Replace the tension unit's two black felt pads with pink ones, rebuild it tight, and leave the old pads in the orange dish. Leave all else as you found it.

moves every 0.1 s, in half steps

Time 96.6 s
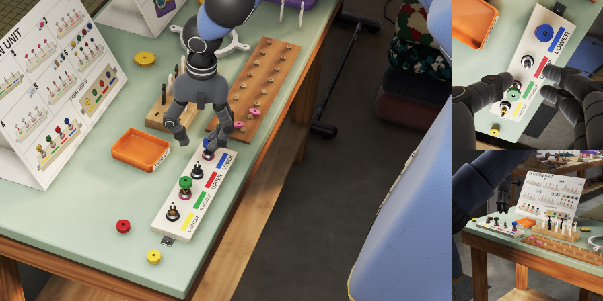C543 R502770543500600500600500502040t500468677i515530679m485530679e572644619

Rt500463506i500534505m500534505
Rt500447500i500550501m500550501
Rt500457496i500543496m500543496
Rt500474494i500528494m500528494
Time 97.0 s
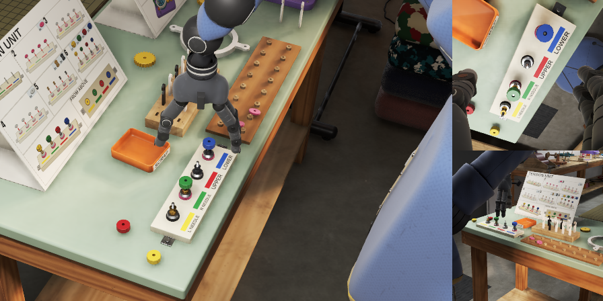C543 R502770543500600500600500502137t500419681i515578682m485578682e572644619

Rt500492497
Rt500495498i500505498m500505498
hold
R501508498t500506499i500492500m500492500
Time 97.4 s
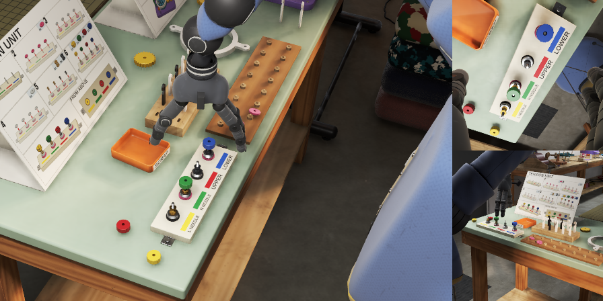C543 R502770543500600500600500502152t500408677i515590678m485590678e572644619

R499526497t500512500i500488500m500488500
R499540497t500511500i500489500m500489500
R499540496t500509499i500489499m500490499
R501530496t500507500i500489500m500489500
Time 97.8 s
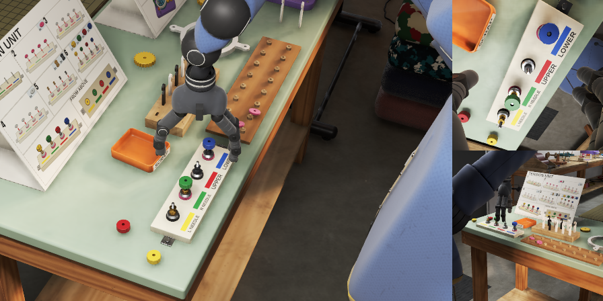C543 R501778543500600500600500502128t500423677i515573678m485574678e568648620

R501512498t500506500i500489500m500489500
R501500498t500506500i500488500m500488500
Rt500507500i500488500m500489500
Rt500508500i500488500m500489500
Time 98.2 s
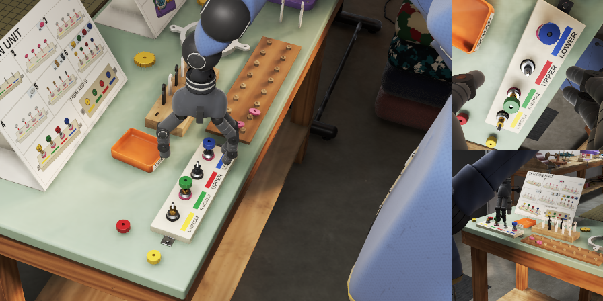C543 R501779543500600500600500502106t500431677i515559678m485560678e567649620

Rt500508500i500488500m500488500
Rt500509500i500488498m500488500
Rt500509499i500488492m500488494
Rt500509499i500488487m500488488
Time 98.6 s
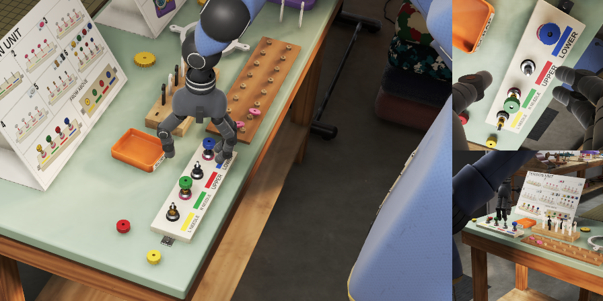C543 R501779543500600500600500502079t500442677i515543673m485544675e567649620

Rt500509500i500488485m500487483
Rt500510499i500489490m500489488
Rt500512491i500490495m500490494
Rt500512486i500491498m500491498
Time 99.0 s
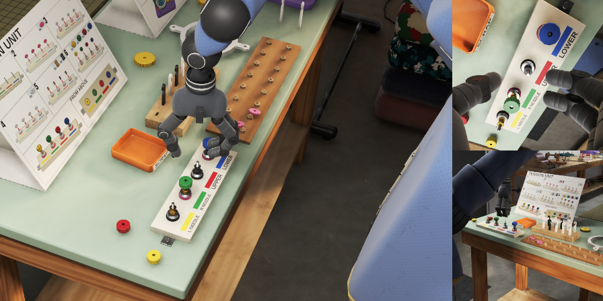C543 R501779543500600500600500502055t500454674i515530661m485531661e567649620

Rt500512484i500494499m500494499
Rt500510490
Rt500508496
Rt500506499m500499500
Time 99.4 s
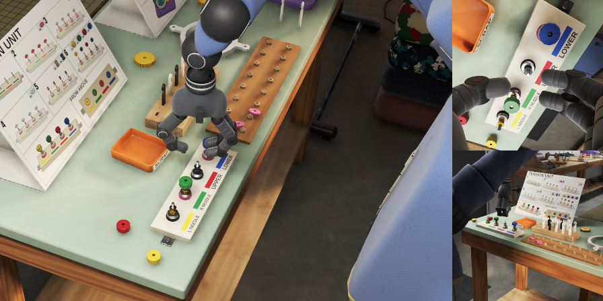C543 R501779543500600500600500502035t500468659i515525660m485525660e567649620

Rt500505500
Rt500497501i500499500m500498500
Rt500503500i500500501m500499500
Ri500500501
Ri500501500m500501500
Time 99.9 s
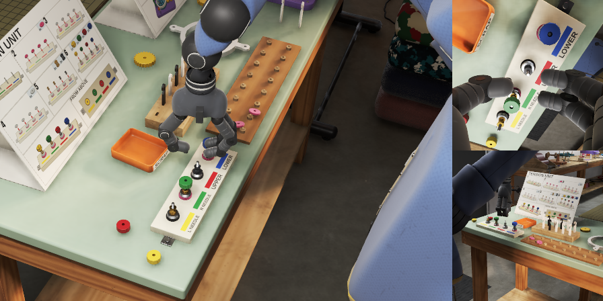C543 R501779543500600500600500502029t500472659i515525661m485524660e567649620

R501504498i500500499
R501522496e489510496
R499544496
R499560496
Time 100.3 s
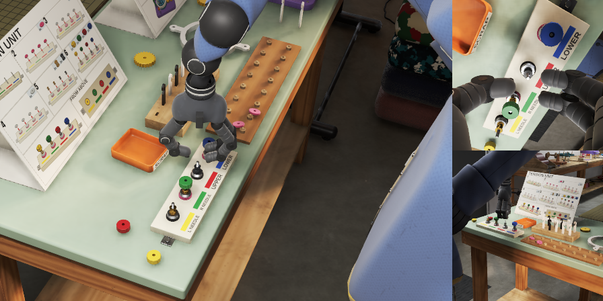C543 R501784543500600500600500502028t500474658i515525660m485525660e565651619

R501564498
R503554499502500501500
R501538496
R501518496
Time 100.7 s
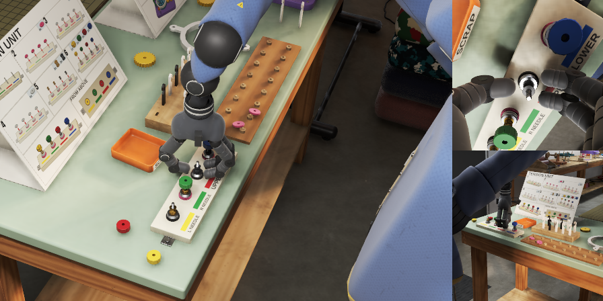C543 R501796543500600500600500502028t500474658i515525660m485525660e559659620

hold
hold
hold
R501500498
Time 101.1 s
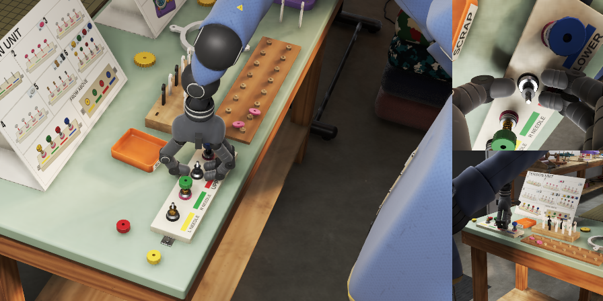C543 R501797543500600500600500502028t500474658i515525660m485525660e559659620

R501504498
R501506498
R501506498
hold
hold
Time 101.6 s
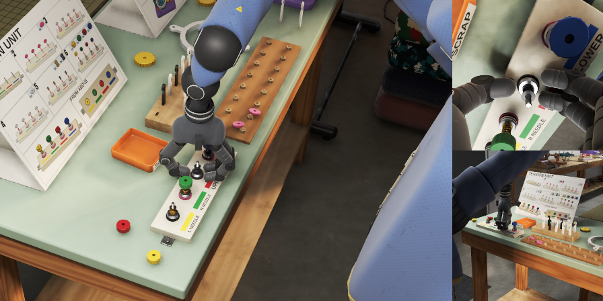C543 R501798543500600500600500502028t500474658i515524660m485525660e558660620

R501496496m500500501
R501490496i500500501
R499486497e507490498
R499484497
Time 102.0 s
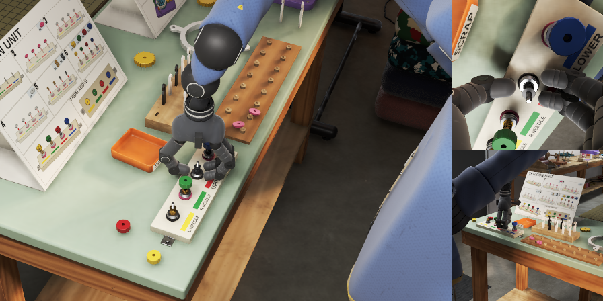C543 R501796543500600500600500502028t500474658i515525660m485525660e559659620

R501488498
hold
R501498498
hold
Rt500504500i500495499m500495499
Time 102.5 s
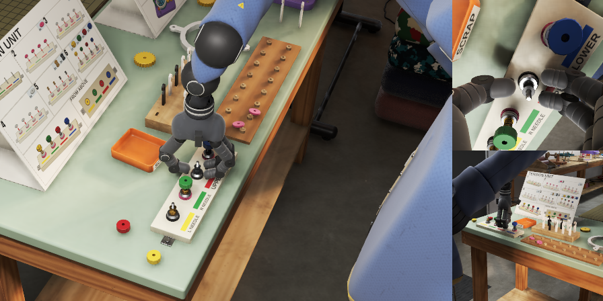C543 R501795543500600500600500502028t500474658i515524660m485525660e560658620

Rt500511500i500489499m500488499
Rt500501499i500498499m500498499
Rt500501500i500498500m500498500
Rt500501500i500496500m500496500
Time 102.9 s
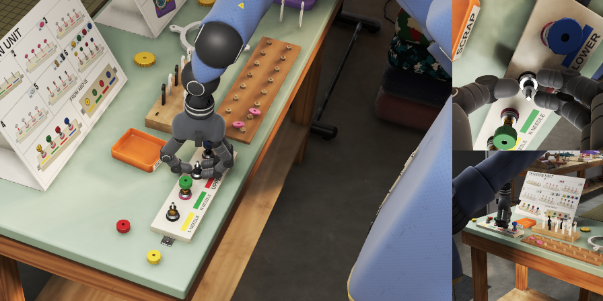C543 R501795543500600500600500502018t500479658i515519660m485519660e560658620

Ri500496501m500496501
Rt500504500i500495500m500495500
Rt500501500i500500501m500499500
Rt500501499i500499499m500499499
Rt500503498i500497498m500497498
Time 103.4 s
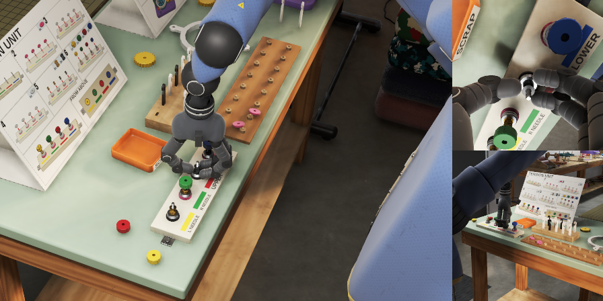C543 R501795543500600500600500502012t500481659i515515661m485515660e560658620

Rt500504497i500496497
hold
Rt500505498m500496498
Ri500496498
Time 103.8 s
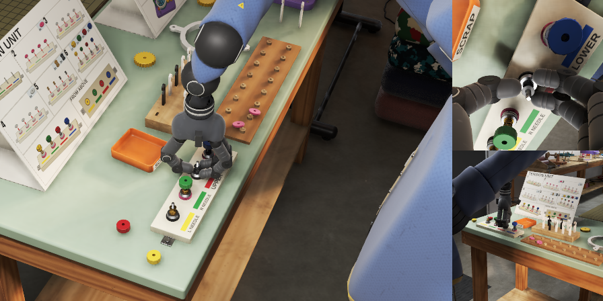C543 R501795543500600500600500502012t500481658i515515660m485515660e560658620

hold
hold
R501490498
R501480496
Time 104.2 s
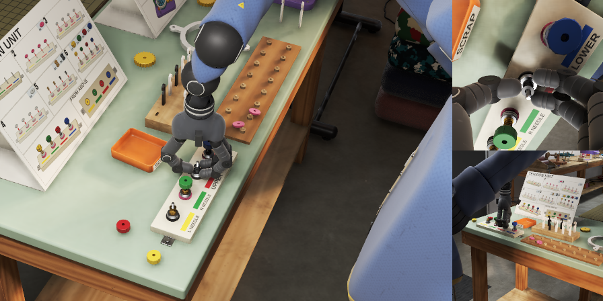C543 R501795543500600500600500502012t500481659i515515660m485515660e560658620

R501472496
R499472497
R499474497
R501476496
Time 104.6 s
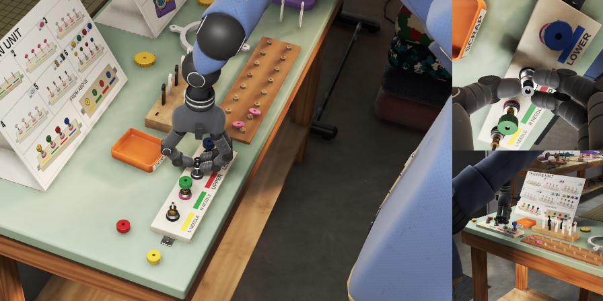C543 R501789543500600500600500502012t500481659i515515660m485515660e562655620

R501474496
R501474498
R499474497
R499474497e510486497
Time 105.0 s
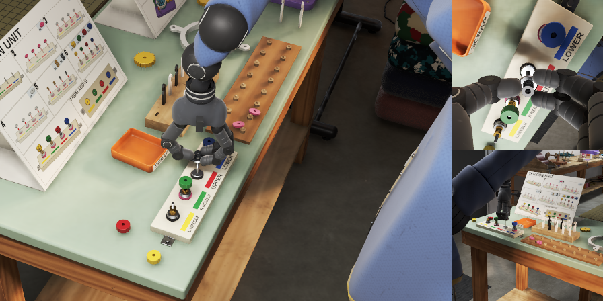C543 R501784543500600500600500502012t500481659i515515660m485515660e565652620

R499472497e511484498
R499472496e511486500
R495472496500502500500e507490498
R484472497500506500500e502492494
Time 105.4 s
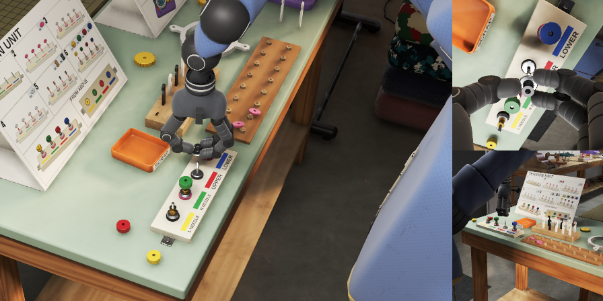C543 R501779543500600500600500502012t500481659i515515660m485515660e567648619

R465474492500512500500e488498485
R445480487501514498500e475504474
R422490485501518498500e460512463
R408498484500522500500e450520457
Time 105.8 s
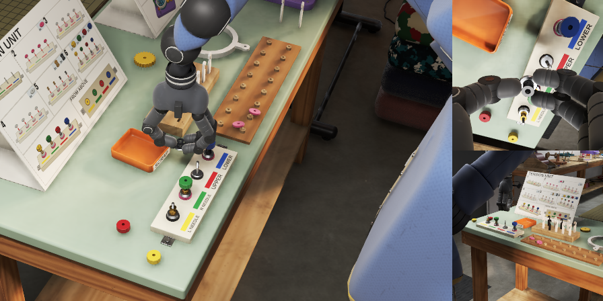C543 R489775541501600500600499491012t500481659i515515660m485515660e562649613

R404512483501524503500
R411528483501522503500
R429550485501522503500
R448564490501520503500
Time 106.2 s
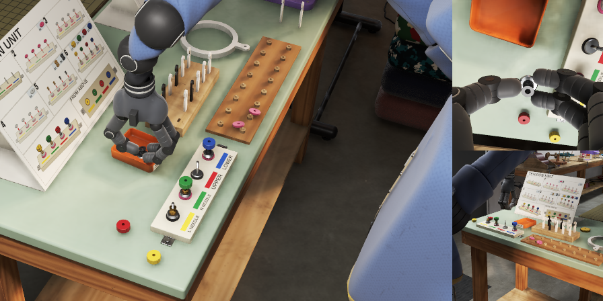C543 R471781538501600500597499475012t500481659i515515660m485515660e550656604

R472570494501518503500
R489568496499516502500e471550504
R497562497499510502500
R501554498t500506497i500496499
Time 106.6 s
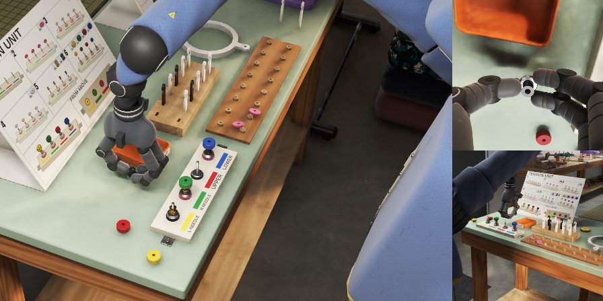C543 R467794538501600500593499464012t500481659i515515660m485515660e543666604

R503542497
R503528497
R501512496
hold
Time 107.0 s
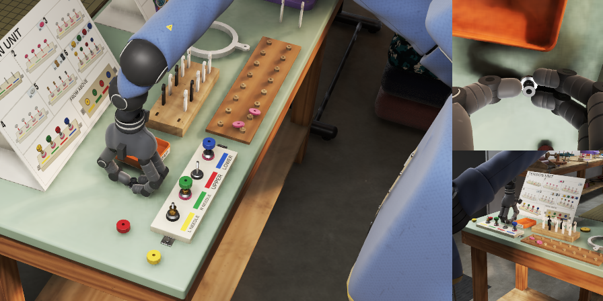C543 R467802538500600500593500464011t500482659i515515661m485516660e541671605

hold
R501498498
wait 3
Rt500503498i500497499m500497499
R501500498t500501500i500499500m500499500
R501502498t500499500i500501500m500501500
Rt500497500i500503500m500503500
Rt500496500i500505500m500504500
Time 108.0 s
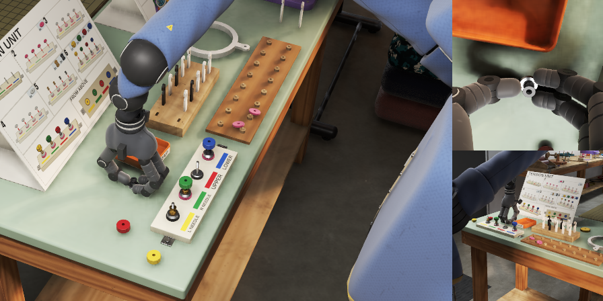C543 R467802538500600500593500464014t500480658i515516660m485517660e541671605

Rt500493500i500509500m500508500
R501500496t500491501i500510500m500509500
Rt500492501i500509500m500509500
Ri500506500
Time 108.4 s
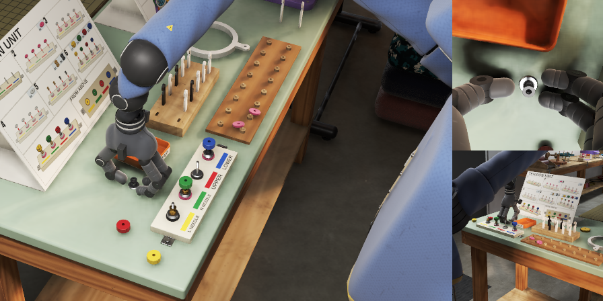C543 R467802538500600500593500464030t500473658i515525660m485525660e541671605

Rm500504500
hold
Rt500502500i500502500
Rt500505500i500499500m500498500
Rt500507498i500497499m500496499
R501492498t500506498i500495499m500495499
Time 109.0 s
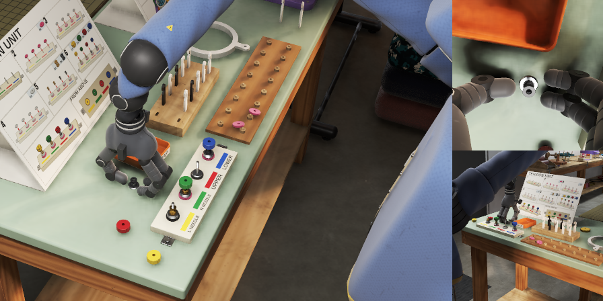C543 R467802538500600500593500464029t500475658i515527659m485527659e541671605

R501476498m500497499
R501460498
R501448496t500496502i500500501m500500501
R503440499500498500500
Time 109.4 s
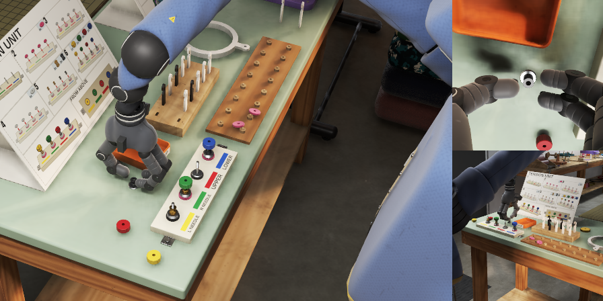C543 R467795537500600500593500464024t500478657i515524659m485524659e543667605

R506438500500492500500
R519438500500486500500e528456499
R540442501500482500500
R561452507500478500500
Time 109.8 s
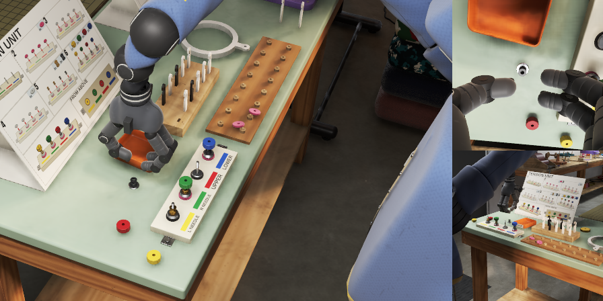C543 R471783538500600500596500473027t500475658i515525660m485524660e550657606

R585470511501476498500
R599484514501474498500
R603496513501474498500
R593508512501476498500e543488541
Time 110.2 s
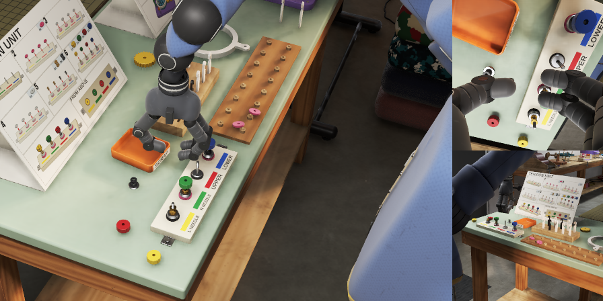C543 R491779541499600500600501491028t500475658i515525660m485524660e562651615

R571524508501480498500
R545542503501484498500
R521560501499492497500
R507566498
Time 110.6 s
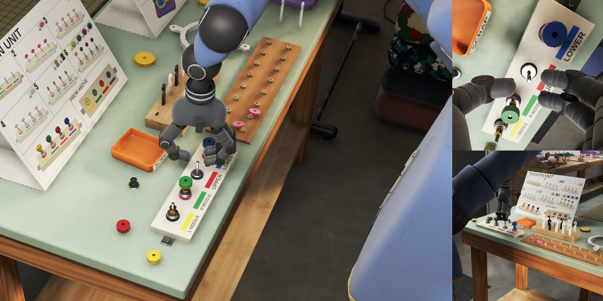C543 R501787543500600500600500502028t500475658i515525660m485524660e563654620

R501558498e473534503
R501538496e482520498
Re491512501
R503502499
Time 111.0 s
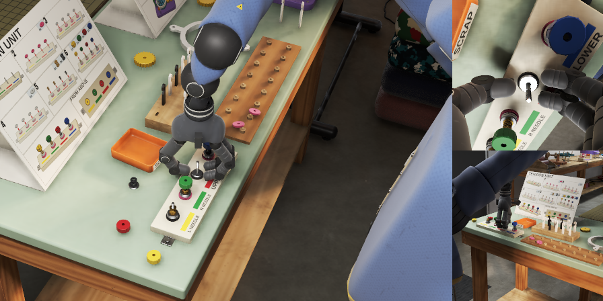C543 R501796543500600500600500502028t500475658i515525660m485524660e559659620

hold
hold
Rt500507500i500494500m500494500
Rt500501500i500499500m500499500
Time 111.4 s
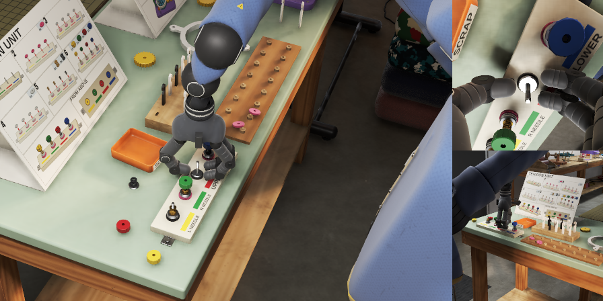C543 R501796543500600500600500502025t500476658i515523660m485523660e559659621

Rt500502499i500499499m500499499
Rt500503500i500495500m500495500
Rt500503500i500496500m500496500
Rt500503501i500496501m500496501
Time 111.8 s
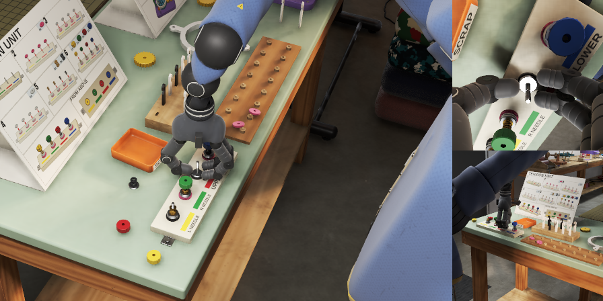C543 R501796543500600500600500502017t500480658i515519660m485519660e559659621

Rt500503500i500496500m500496500
Rt500503500i500495500m500495500
Rt500501500
Rt500500499i500500499m500500499
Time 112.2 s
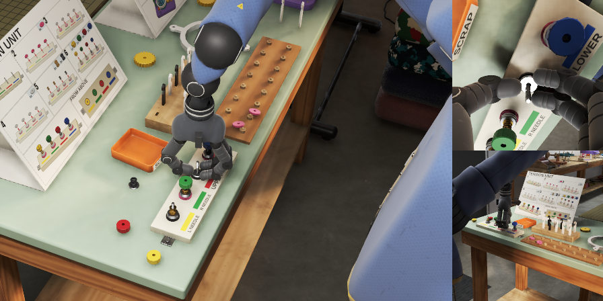C543 R501796543500600500600500502012t500481659i515516660m485516660e559659621

Rt500502497i500499498m500498498
Rt500502498
Rt500503499i500498500m500497499
hold
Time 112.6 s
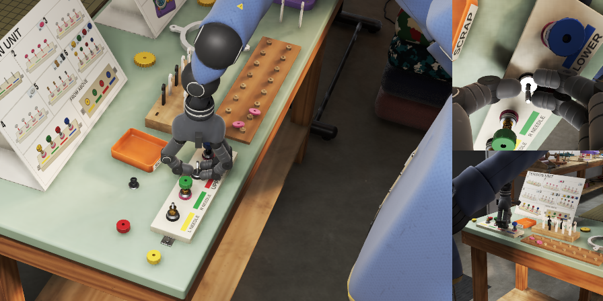C543 R501796543500600500600500502012t500481658i515515659m485516660e559659621

hold
Ri500498499
hold
R501494496
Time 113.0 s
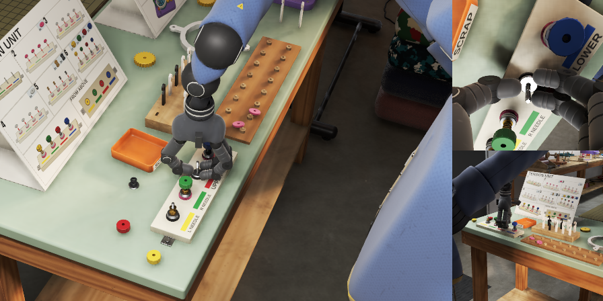C543 R501796543500600500600500502012t500481658i515515660m485516660e559659621

R501484496
R501476498
R499472497
R499472497
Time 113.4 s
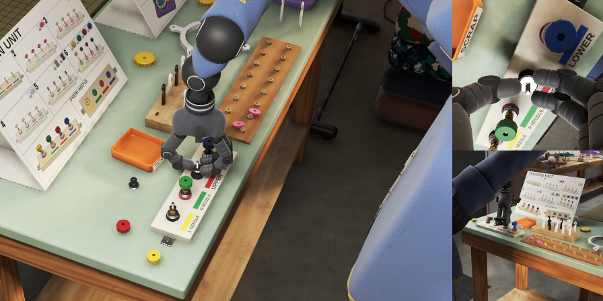C543 R501792543500600500600500502012t500481659i515515660m485515660e561657621

R499472496
R501474496
R501474498
R501472498
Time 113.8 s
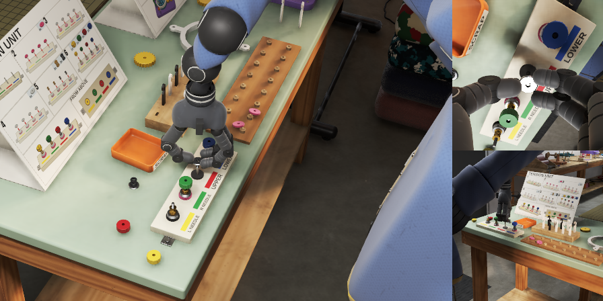C543 R501786543500600500600500502012t500481659i515515660m485515660e564654621

R501472498
R499472497
R499472497
R498470495e512482491
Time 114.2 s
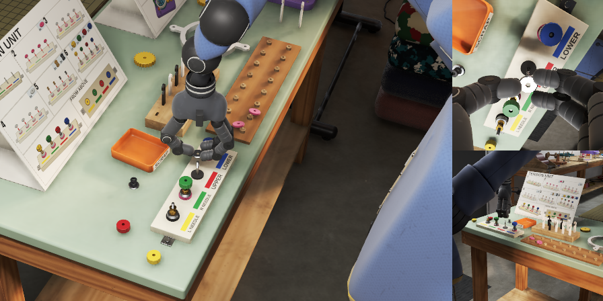C543 R501781543500600500600500502012t500481659i515515660m485515660e566651620

R492470493501504498500
R481470489500508500500
R462476482500510500500
R443484475502512501500
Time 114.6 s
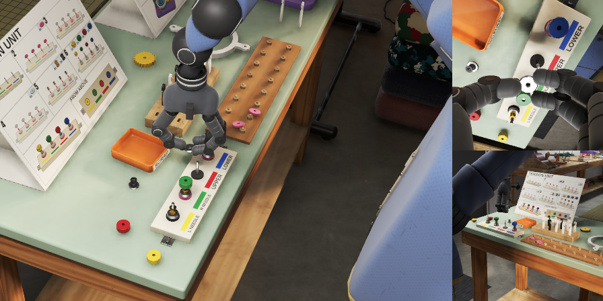C543 R495775541500600500600500496012t500481659i515515660m485515660e566648617

R425492467502516501500
R414496461500518500500t500504498i500498499m500497498
R410500461500518500500e442520441
R412508462502518501500t500505498i500497499m500496498e443522439
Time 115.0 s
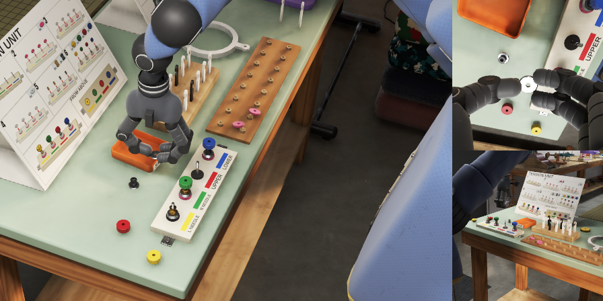C543 R477775533501600500599499483012t500481659i515515660m485515660e555651605

R413522463501520503500e440534442
R423538466501520503500
R441554475501518503500t500505497
R460564481501516503500
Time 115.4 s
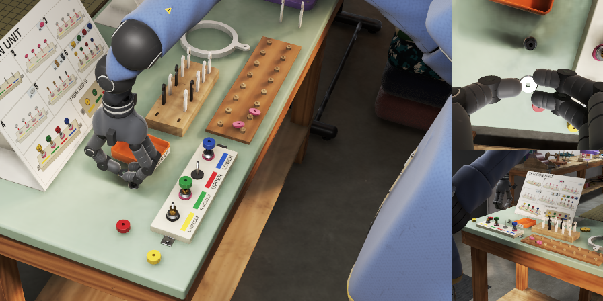C543 R463783528502600500596499471012t500481659i515515660m485516660e543659594

R480566491499514502500
R493562495499510502500
R498558499t500504498
R501550498501502503500e486532504
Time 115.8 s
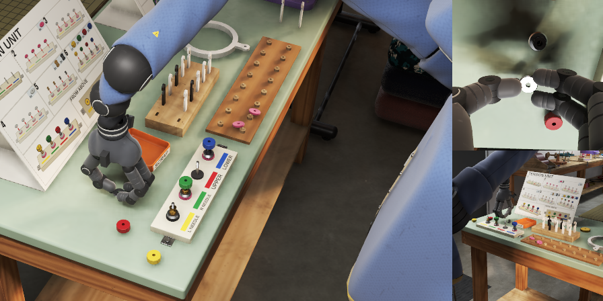C543 R460797526501600500593499464012t500481659i515515660m485516660e537669594

R501538496i500498499e490522503
R503524497e492518504
R503510499e496510505
Re499504502
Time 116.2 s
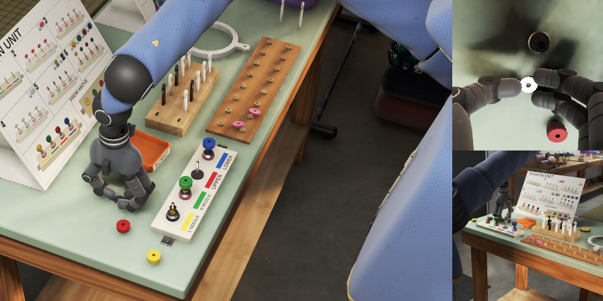C543 R460802526500600500593500464012t500482658i515516660m485516660e535672594

Ri500497498
Rt500505498i500496498
R501498498m500495498
hold
hold
